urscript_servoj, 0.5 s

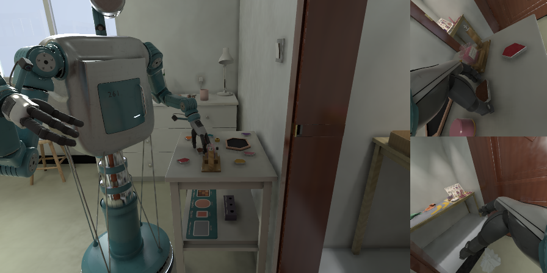R joints 8 23 44 137 58 -87 54, 423 -366 330, 54 66 -53, 80 -60 6, 96, tips 15 -12 123, 21 106 124, 4 106 125. L joints -31 35 4 132 28 -53 2, 293 284 20, 0 0 -100, -95 32 0, 72, tips 15 -3 125, 24 -90 126, 7 -90 125. Torso joints 331. Base. Camera 917 -629 485, -51 79 -34, 84 54 -2
servoj([0.1404, 0.3997, 0.7670, 2.3992, 1.0098, -1.5138, 0.9371]) # right
rq_move(0) # right
set_thumb([0.015, -0.012, 0.123]) # right
set_index([0.021, 0.106, 0.124]) # right
set_middle([0.004, 0.106, 0.125]) # right
servoj([-0.5461, 0.6175, 0.0627, 2.3061, 0.4973, -0.9289, 0.0425]) # left
rq_move(64) # left
set_thumb([0.015, -0.003, 0.125]) # left
set_index([0.024, -0.090, 0.126]) # left
set_middle([0.007, -0.090, 0.125]) # left
set_torso([0.331])
set_base([0.000, 0.000, 0.0000])

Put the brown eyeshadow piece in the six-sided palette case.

servoj([-0.5451, 0.6119, 0.0532, 2.2868, 0.4912, -0.9104, 0.0341]) # left
rq_move(62) # left
set_index([0.024, -0.090, 0.125]) # left
set_middle([0.007, -0.091, 0.125]) # left
